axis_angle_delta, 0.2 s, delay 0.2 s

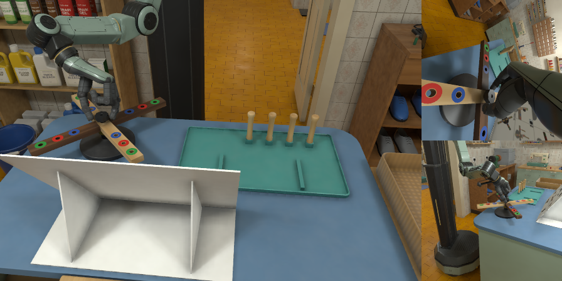R 524 -334 958, 46 -8 -89, 16 99 0, 25, tips 19 25 149, 20 87 150, 8 52 89, -13 49 79. Camera 1379 -249 1480, -76 21 -61, 27 96 0

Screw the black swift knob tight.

position: 0.0 0.1 0.1; rotation: -0.01 -0.06 -1.00 7.3; gripper: 0.4; thumb: 0.1 0.8 -0.1; index: 0.1 -1.1 -0.1; middle: 0.0 0.0 0.0; ring: 0.0 0.0 -0.1
